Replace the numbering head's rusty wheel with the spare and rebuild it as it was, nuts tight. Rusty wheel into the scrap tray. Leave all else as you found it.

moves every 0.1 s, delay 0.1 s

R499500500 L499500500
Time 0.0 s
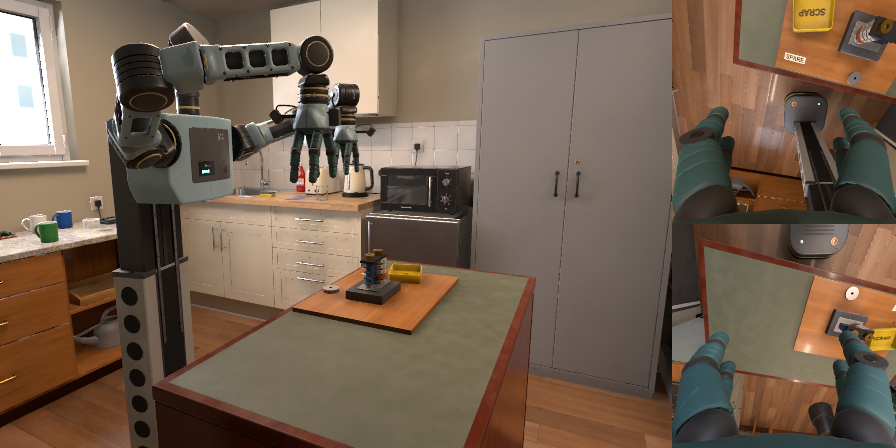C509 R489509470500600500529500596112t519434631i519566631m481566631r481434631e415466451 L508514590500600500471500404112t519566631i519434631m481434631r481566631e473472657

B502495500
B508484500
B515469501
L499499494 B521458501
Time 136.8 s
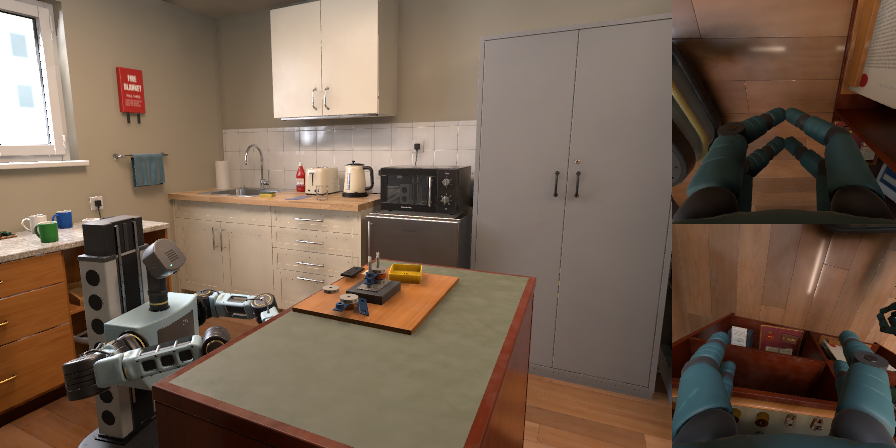C509 R426669500500600500529500596112t519434631i519566631m481566631r481434631e352630491 L450724571500600500586500449000t518508630i519495630m481494630r481507630e433649643

R500507501 L500507501
hold
hold
hold
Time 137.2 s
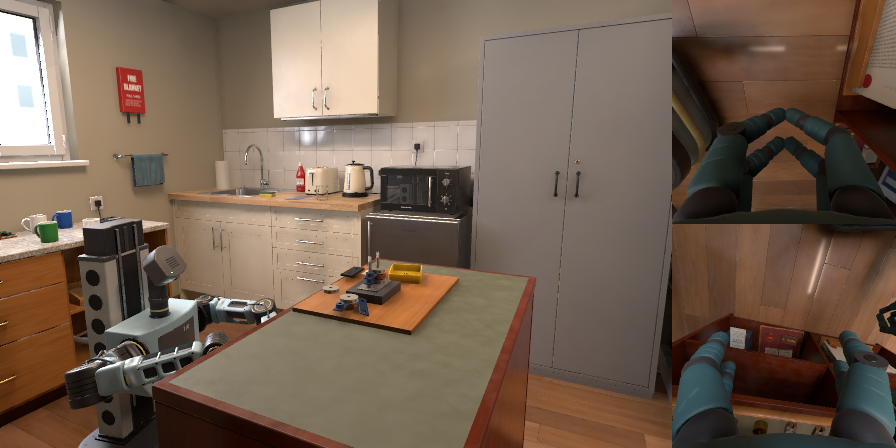C509 R426672500500600500529500596112t519434631i519566631m481566631r481434631e352633491 L450726571500600500586500449000t518508630i519495630m481494630r481507630e433651643

hold
L501503509500499500500t500501500i500501499m500501499r500499499
L503506521500498500500t500515503i500485503m500485503r500515503
L506510538500497500500t500535503i500463503m500463503r500536503
L509513552500496500500t500541501i500455501m500455501r500544501
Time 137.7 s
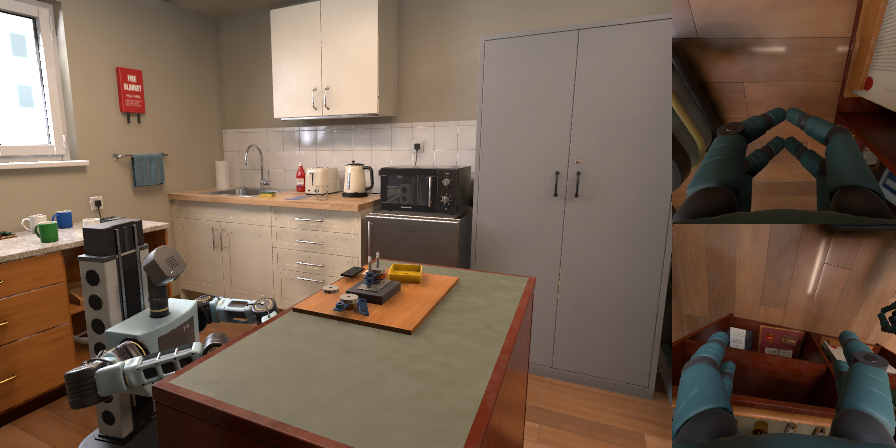C509 R426672500500600500529500596112t519434631i519566631m481566631r481434631e352633491 L450727574500600500587500450002t518511631i519493630m481492630r481509631e434651645

L510515561500494500500t500531498r500534498
L510517565500494500500t500515497i500480497m500480497
L510517565500494500500i500492498m500492498r500507498
L511518566500494501500m500498499
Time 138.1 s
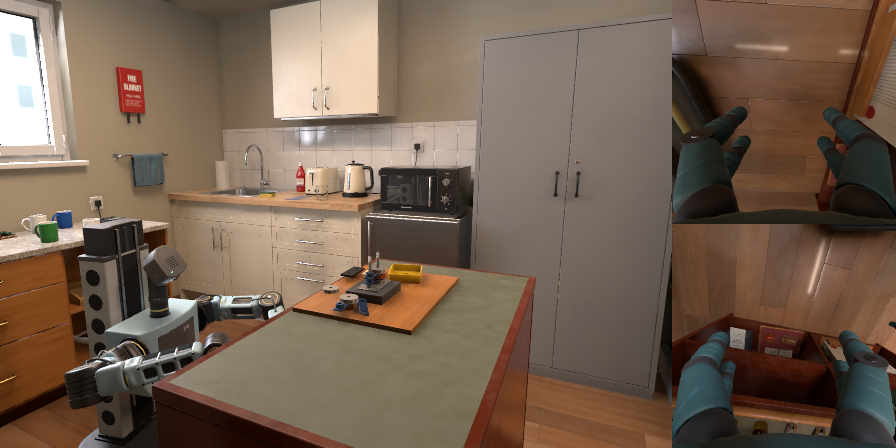C509 R426672500500600500529500596112t519434631i519566631m481566631r481434631e352633491 L454732592501600500589499455083t518550632i519451632m481451632r481549632e437650662

L511517566501494501500t500499500
L510518566501494501500t500499500r500499500
L510518565501494500500i500501500
L509518565500494500500m500501500e486504546
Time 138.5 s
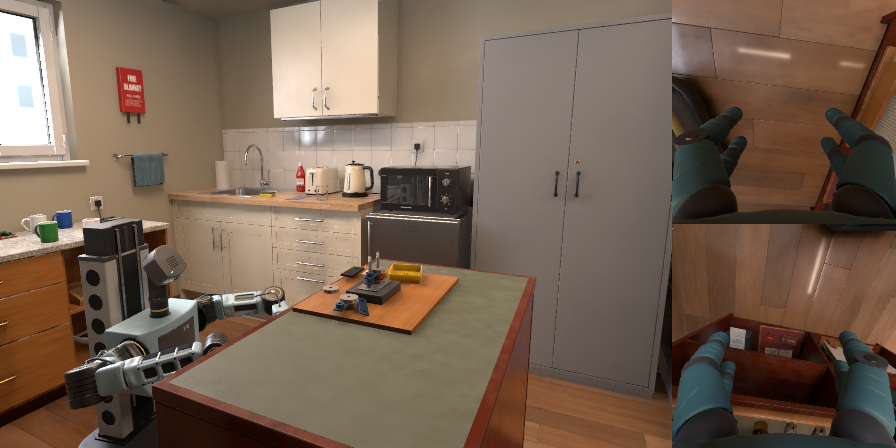C509 R426672500500600500529500596112t519434631i519566631m481566631r481434631e352633491 L458738614500600500592500461086t518551631i519449631m481449631r481551631e436651681

L508519565500494500500r500499500e484504543
L506520565501494500500e481507543
L502522564501494500500e478514543
L499523564501493500500
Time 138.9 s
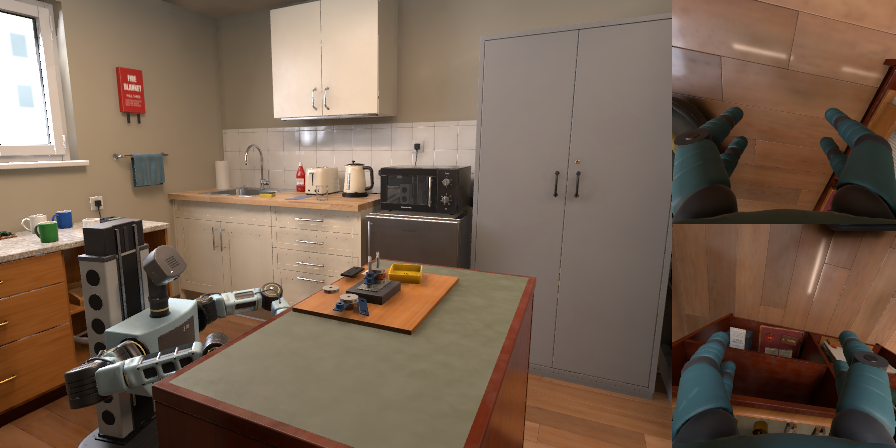C509 R426672500500600500529500596112t519434631i519566631m481566631r481434631e352633491 L461744636500600499595500468085t518551631i519449631m481449631r481551631e431652697

L495525563500493500500e471517541
L491526562500493500500e470516537
L488528561501494500500
L485529560501494500500
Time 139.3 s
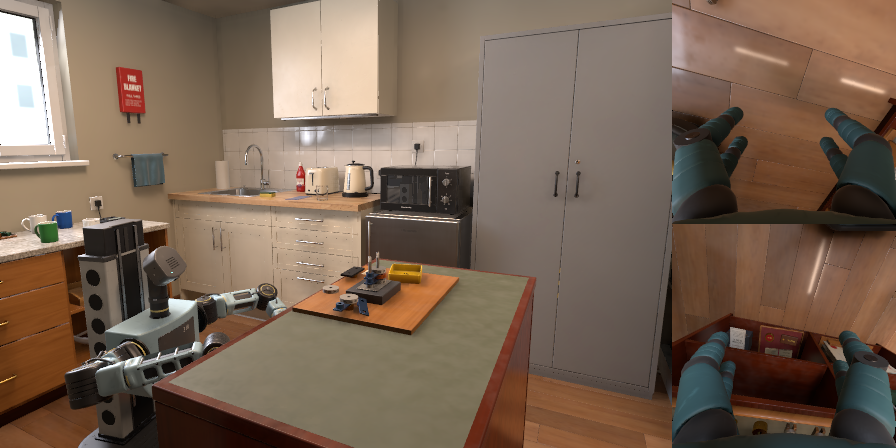C509 R426672500500600500529500596112t519434631i519566631m481566631r481434631e352633491 L460753658500600499597500476085t518551631i519449631m481450631r481550631e422658711

L482530558501494500500
L478531557501494500500
L475532555501494500500
L474533554500494499500e471510518
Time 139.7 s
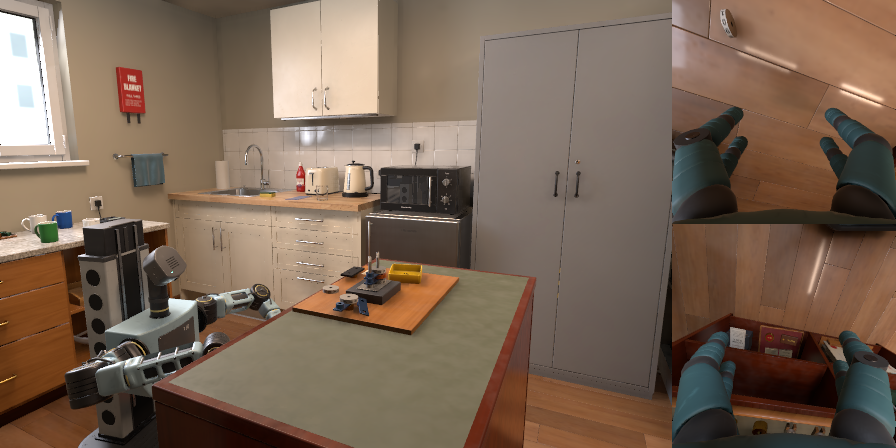C509 R426672500500600500529500596112t519434631i519566631m481566631r481434631e352633491 L455763678500600500598500483085t518551631i519449631m481450631r481550631e412661721

L472533553500493500500
L472533553500493500500
L473532552501494500500
L474532551501494499500
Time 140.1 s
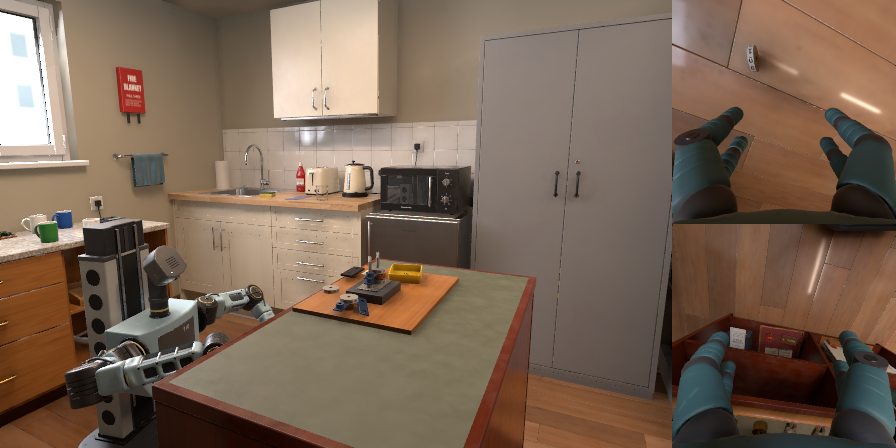C509 R426672500500600500529500596112t519434631i519566631m481566631r481434631e352633491 L446774696500600499600500490085t518551631i519450631m481450631r481550631e403664726

L478526542501495499500
L484519531500496499500
L490510518
L495505509500499500500
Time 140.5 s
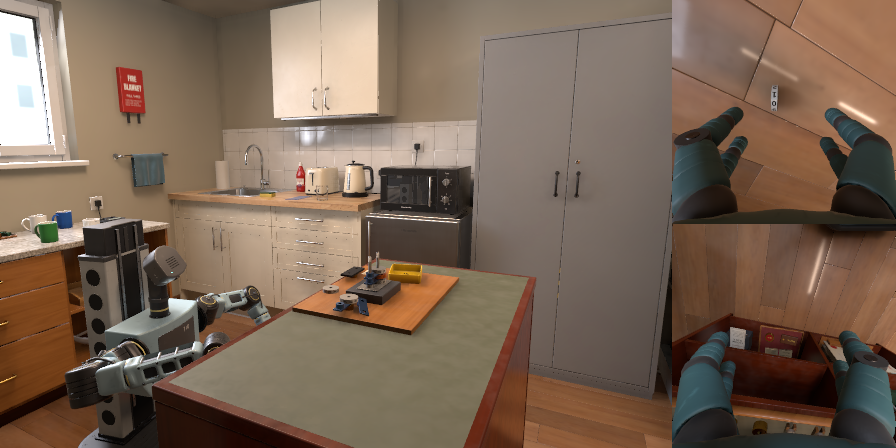C509 R426672500500600500529500596112t519434631i519566631m481566631r481434631e352633491 L438784711500600500600500496085t518551631i519450631m481450631r481550631e400665728

hold
hold
hold
hold
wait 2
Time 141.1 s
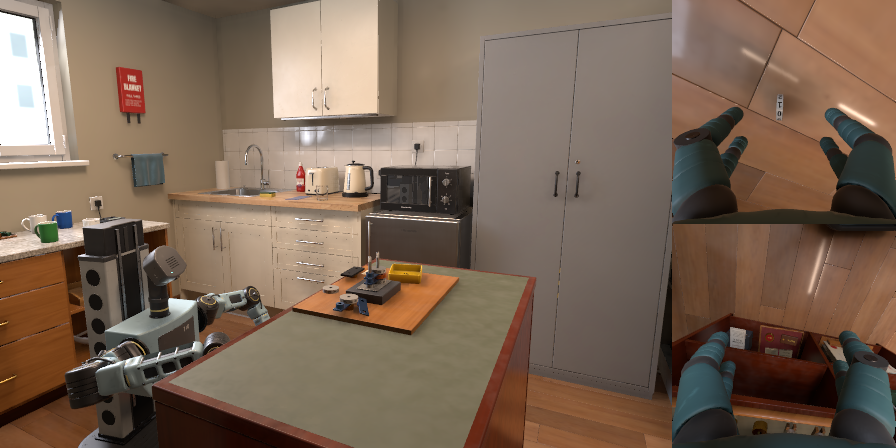C509 R426672500500600500529500596112t519434631i519566631m481566631r481434631e352633491 L437785713500600500600500497085t518551631i519450631m481450631r481550631e399665728

hold
L501499498
hold
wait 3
L504506496500501500500
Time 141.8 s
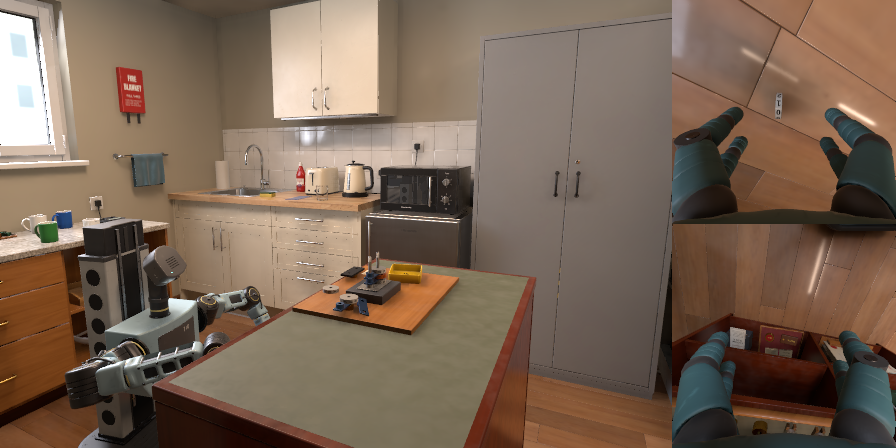C509 R426672500500600500529500596112t519434631i519566631m481566631r481434631e352633491 L437785713500600500600500497085t518551631i519450631m481450631r481550631e400665728

L508514491500502500500
L512522487500504500500
L514527485500504500500
L511527488
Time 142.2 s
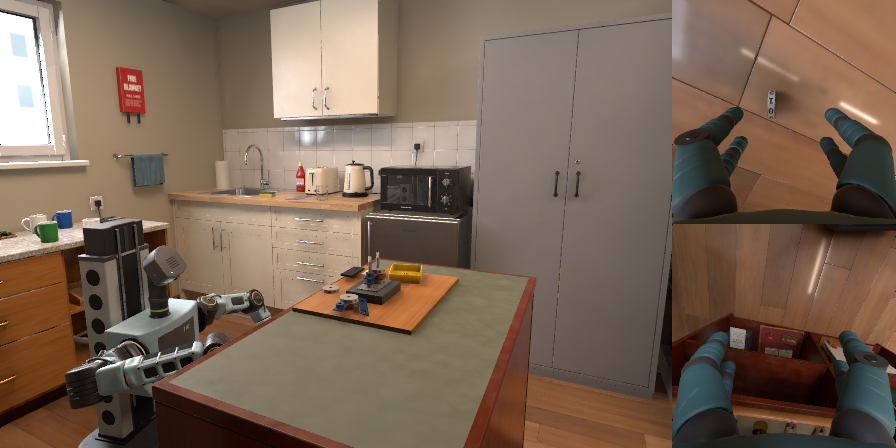C509 R426672500500600500529500596112t519434631i519566631m481566631r481434631e352633491 L440790710500600500600500494085t518551631i519450631m481450631r481550631e404668725

L508525492500502499500
L507517497
L508509499
L509502500
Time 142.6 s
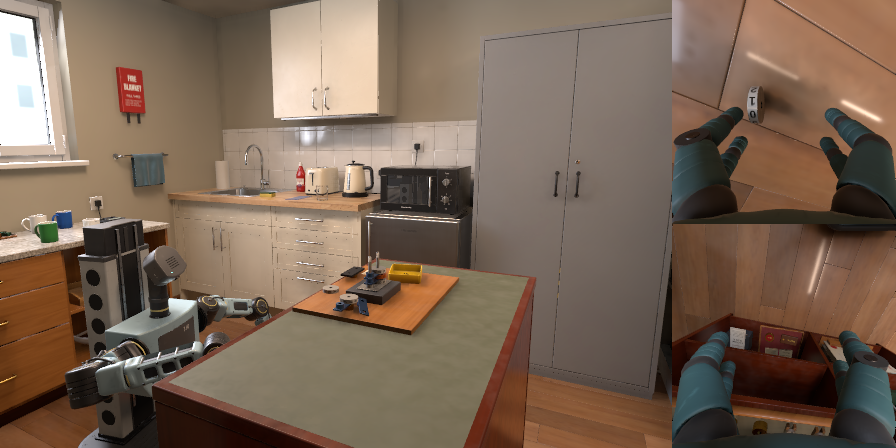C509 R426672500500600500529500596112t519434631i519566631m481566631r481434631e352633491 L443798707500600500600500492085t518551631i519450631m481450631r481550631e410675719

L510500499
L510499500
L510499499
L509499500
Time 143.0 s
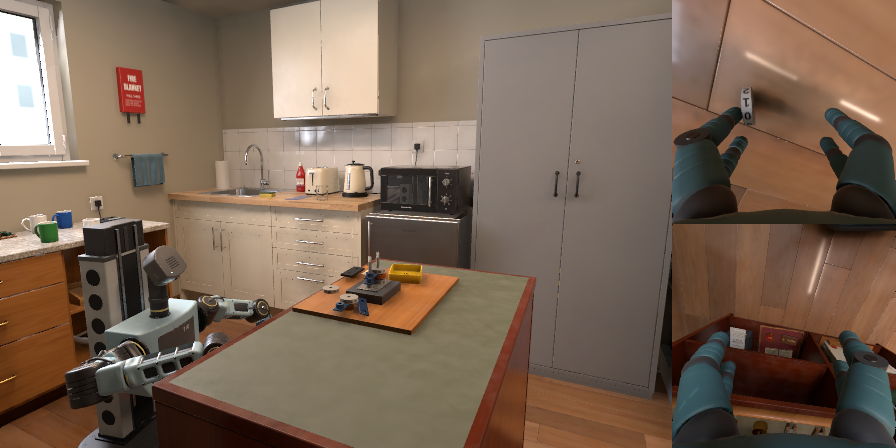C509 R426672500500600500529500596112t519434631i519566631m481566631r481434631e352633491 L446799707500600500600500492085t518551631i519450631m481450631r481550631e411676717

L507500500
L499500505
L490500511
L483499514
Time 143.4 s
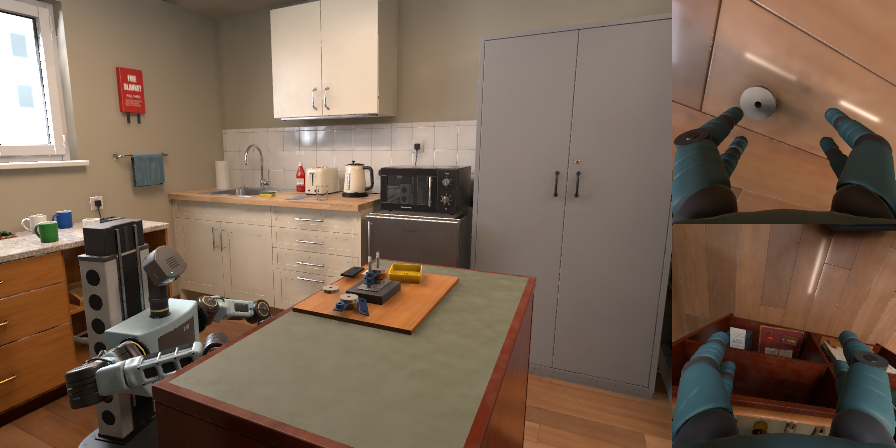C509 R426672500500600500529500596112t519434631i519566631m481566631r481434631e352633491 L447799708500600500600500492085t518551631i519450631m481450631r481550631e411677717

L483499514
L487499509
hold
L497500502
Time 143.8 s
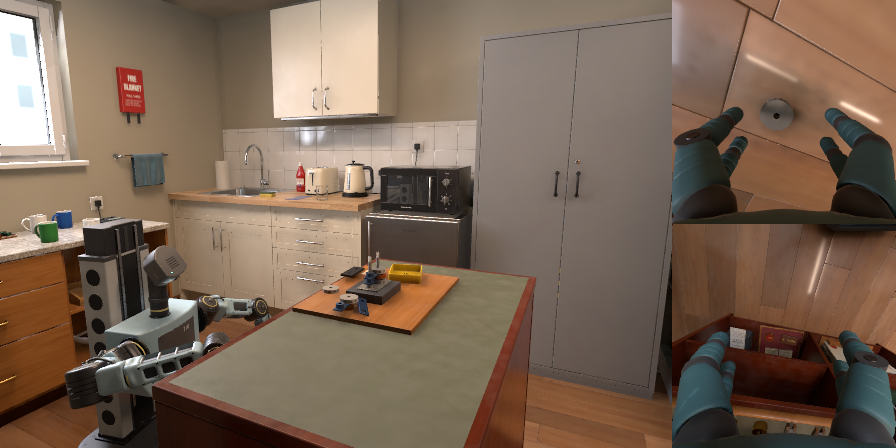C509 R426672500500600500529500596112t519434631i519566631m481566631r481434631e352633491 L443799712500600500600499492085t518551631i519450631m481450631r481550631e409675719

hold
hold
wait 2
L497505501t500488500i500512500m500512500r500488500
L494511502
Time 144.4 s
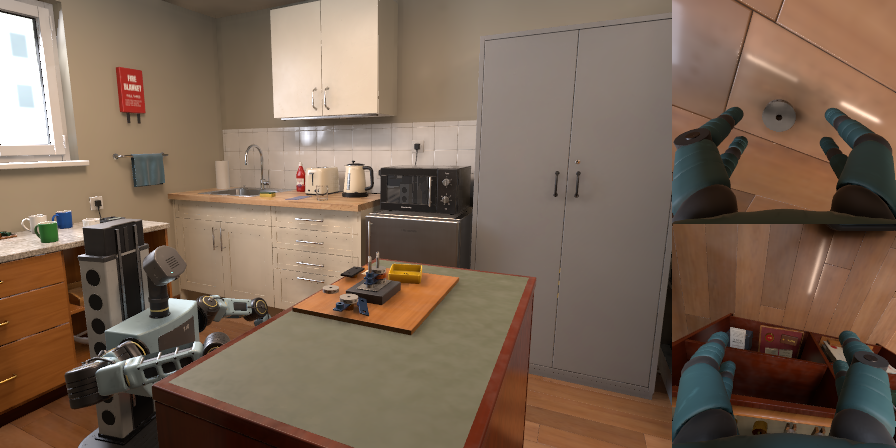C509 R426672500500600500529500596112t519434631i519566631m481566631r481434631e352633491 L442799712500600500600500492085t518550631i519450631m481450631r481550631e409675720

L494517502t500488500i500512500m500511500r500488500
L497517501t500488500i500512500m500511500r500488500
L499514501t500493500i500507500r500493500
L500509500i500507499m500507499r500493499
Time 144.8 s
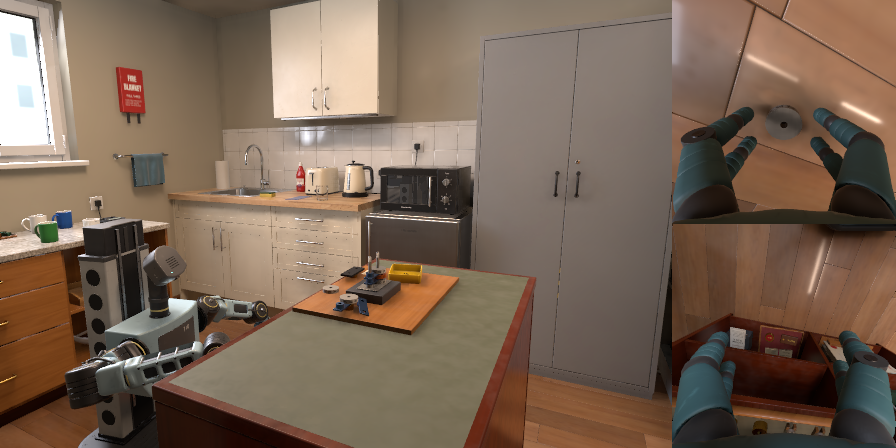C509 R426672500500600500529500596112t519434631i519566631m481566631r481434631e352633491 L441804713500600500600500492055t518535631i519464631m481463631r481536631e410680717

Lt500496500i500504500m500504500r500496500
Lt500498500i500503500m500503500r500497500
Lt500492498i500512498m500512498r500489498
Lt500486497i500521495m500521495r500481495
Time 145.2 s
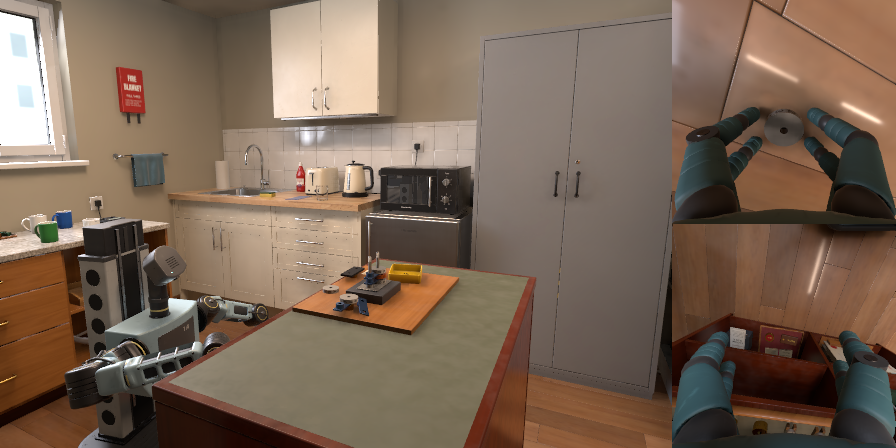C509 R426672500500600500529500596112t519434631i519566631m481566631r481434631e352633491 L441806713500600500600500492048t518531631i519467631m481467631r481531631e410681717

L500501500500500500500t500485496i500524494m500524494r500478494
R499499500 L500500500t500504501i500496501m500496501r500505501
Lt500509503i500488503m500488503r500511503
Lt500511503i500486503m500486503r500513503
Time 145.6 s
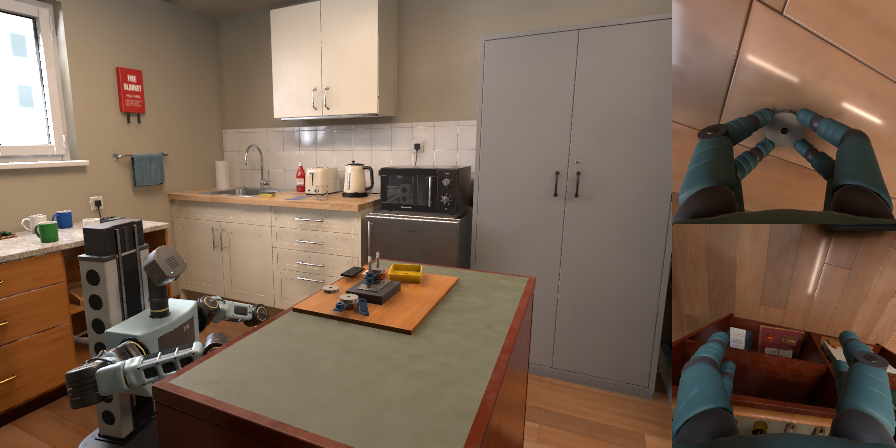C509 R426672500500600500529500596112t519434631i519566631m481566631r481434631e352633491 L441806713500600500600500492023t519521629i519481629m481482628r481519629e410681716

Lt500508502i500489502r500507502
Lt500507501m500494501
L500500500i500495501
Lr500501500
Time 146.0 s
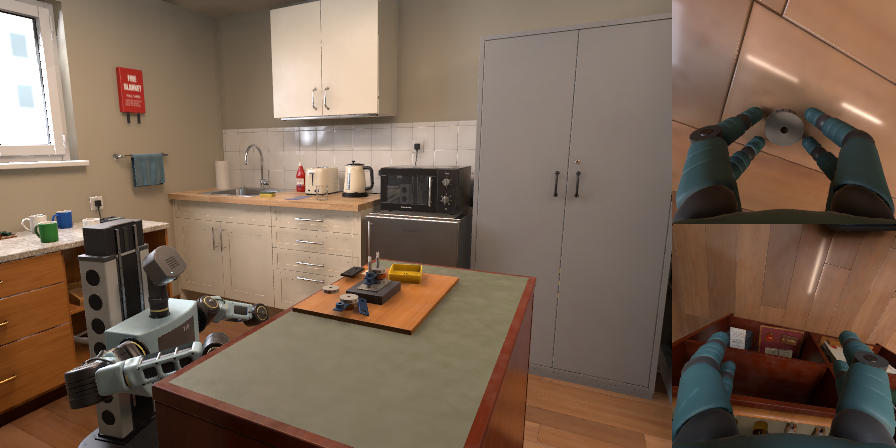C509 R426672500500600500529500596112t519434631i519566631m481566631r481434631e352633491 L441805713500600500600500492044t519530631i519470631m481470631r481529631e410681716

hold
Lt500501500m500499500
Lt501500500i500498500m500501500r500499500
Lt500499500i500499500m500503500
L499501500
Lt500498500
Lt500497500i500500499
Lm500503499
Lt500496499i500502499m500504499
Lt500496499i500502500
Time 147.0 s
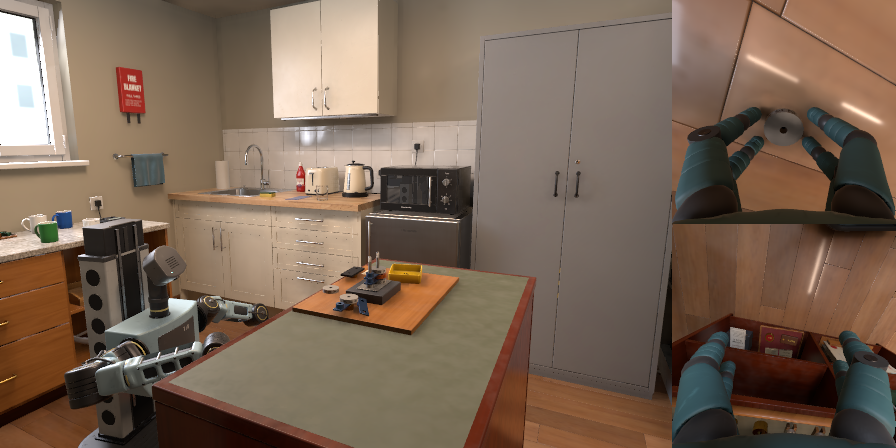C509 R426672500500600500529500596112t519434631i519566631m481566631r481434631e352633491 L441805713500600500600500492047t519531632i519469631m481470631r481529631e410681716

Lt500496499m500501500
L499501499t500499500
Lm500499500
Lt500501500i500501500
Lt500501500
Lr500499499
hold
L499498500
L499492500
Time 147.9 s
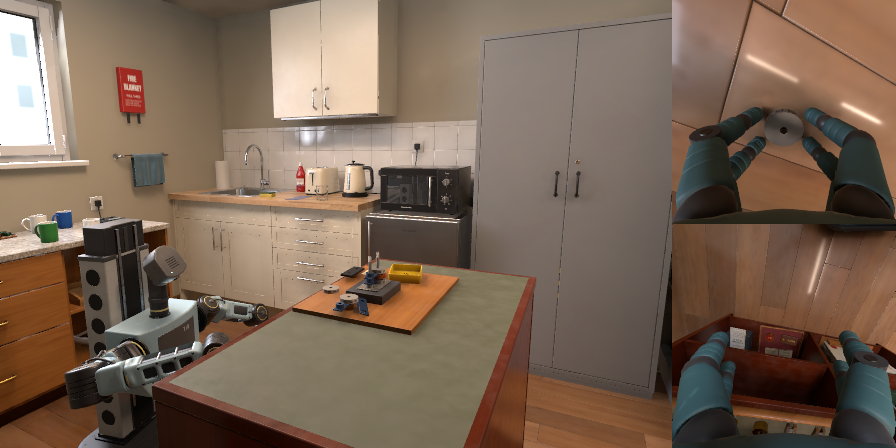C509 R426672500500600500529500596112t519434631i519566631m481566631r481434631e352633491 L441806713500600500600500492042t519529631i519471631m481471631r481529631e410681716

L500485500
L500479500r500501500
L500480500
hold
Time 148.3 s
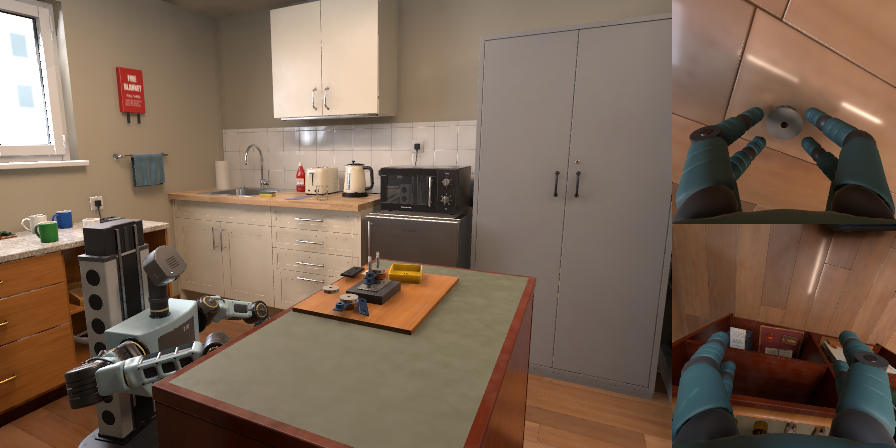C509 R426672500500600500529500596112t519434631i519566631m481566631r481434631e352633491 L441801713500600500600500492042t519529631i519471631m481471631r481529630e408676720

L500494499
hold
hold
L500499500
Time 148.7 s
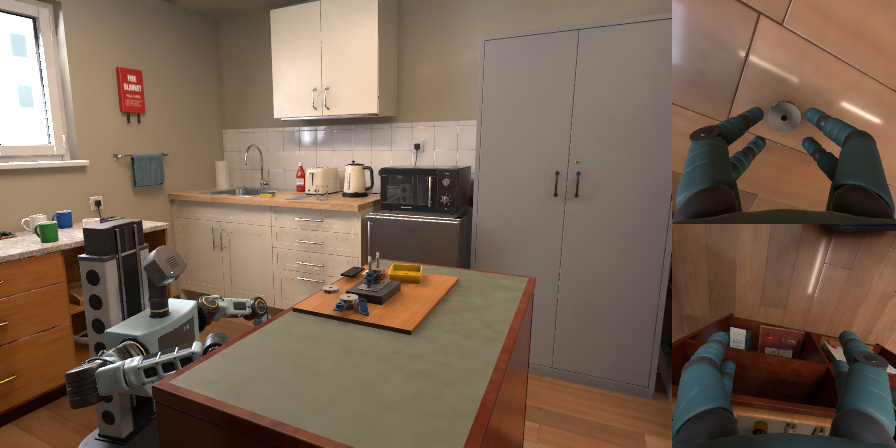C509 R426672500500600500529500596112t519434631i519566631m481566631r481434631e352633491 L441799713500600500600500492042t519529631i519471631m481471631r481529630e408675720

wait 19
L500506500t500497500i500503500m500503500r500497500
L500513500t500495499i500508499m500508499r500493499
L500518500t500481494i500528490m500528490r500472491
L500517500t500494499i500509498m500508498r500492499
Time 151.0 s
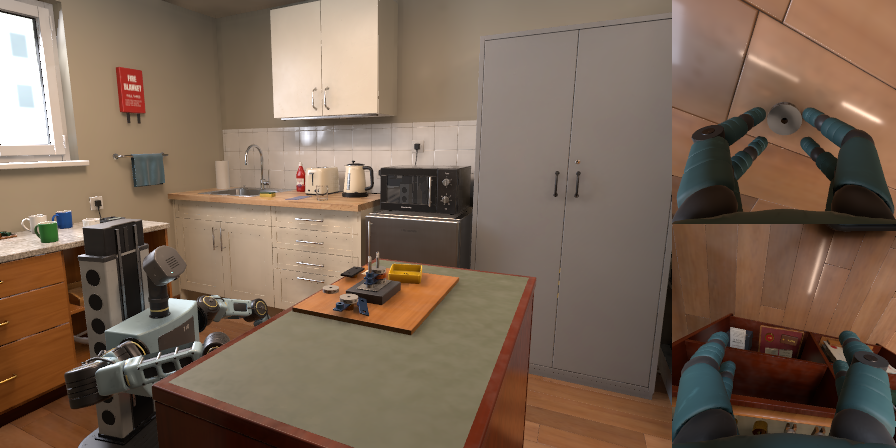C509 R426672500500600500529500596112t519434631i519566631m481566631r481434631e352633491 L441802713500600500600500492028t519523630i519479630m481479629r481522629e409678719

L500512500t500503502i500495502m500495502r500504502
L500508500
Lt500507502i500485505m500485505r500515505
Li500484504m500485504r500507501
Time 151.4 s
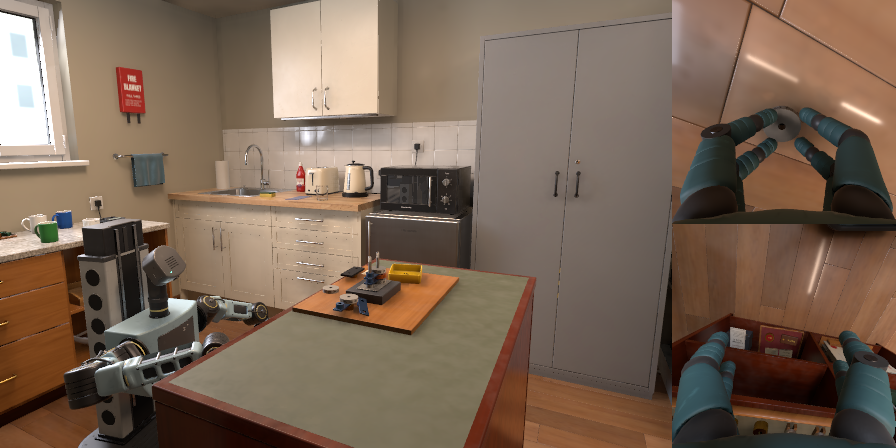C509 R426672500500600500529500596112t519434631i519566631m481566631r481434631e352633491 L441804713500600500600500492023t519524631i519485628m481485628r481522630e410680717

Li500482504m500483504r500502500
Li500480505m500482505
Li500479505m500480505
Li500479505m500487503
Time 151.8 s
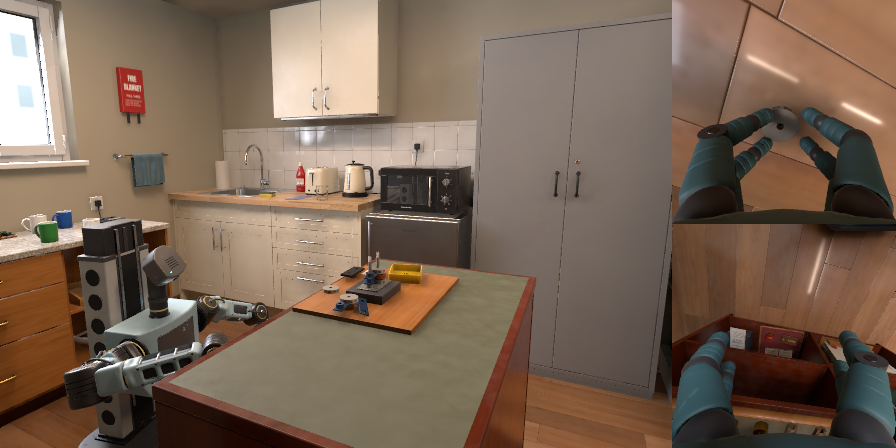C509 R426672500500600500529500596112t519434631i519566631m481566631r481434631e352633491 L442804713500600500600500492028t519526631i519482628m481474631r481526631e410680717

Li500477505m500501500
Li500495501m500507499
L499501500i500502500m500508499
Li500504499m500508498
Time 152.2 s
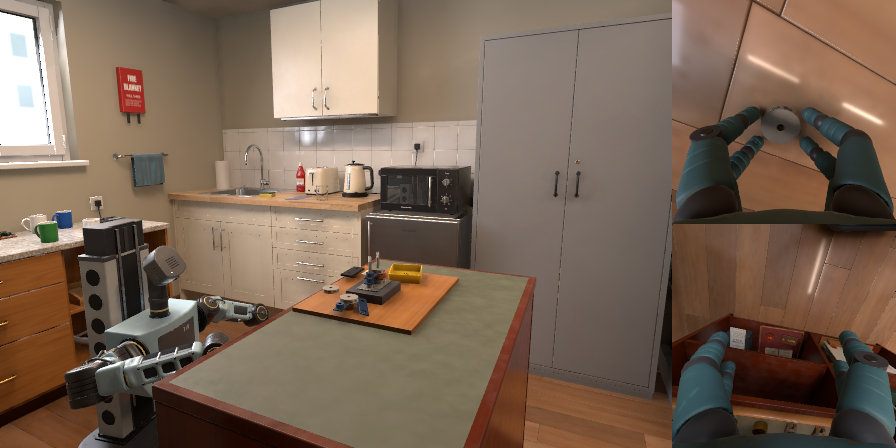C509 R426672500500600500529500596112t519434631i519566631m481566631r481434631e352633491 L441805713499600500600501492043t519526631i519468632m481470632r481526631e410681716

Lt500498500i500501499r500499500
L499500501t500495500i500506499m500507499r500495500
L497499503
L496499503t500495500r500495500
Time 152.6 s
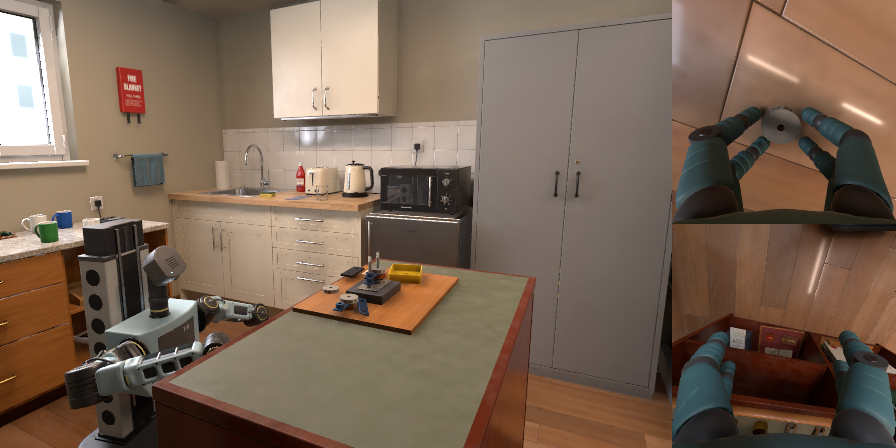C509 R426672500500600500529500596112t519434631i519566631m481566631r481434631e352633491 L441805713500600500600500492039t519525631i519470631m481477631r481524631e410681716

Lt500494500i500505500m500504501r500495500
L499499501t500495500i500505500m500504501r500495500
Lt500494500i500505500r500495500
Lt500500499i500505500m500499500r500501500
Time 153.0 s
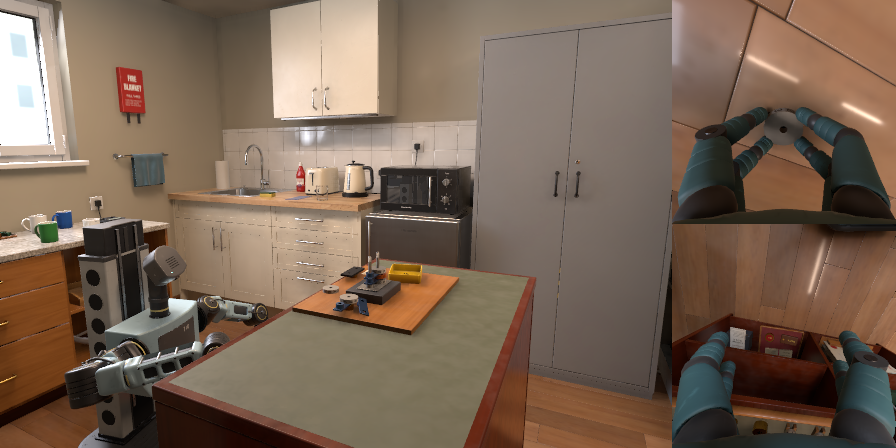C509 R426672500500600500529500596112t519434631i519566631m481566631r481434631e352633491 L440805714500600500600500492026t519519632i519477631m481480632r481519631e409680717

Li500505500r500501500
L500500500i500502500
Lt500493499i500505499m500509498r500492498
Lt500489498i500509497m500514496r500486496
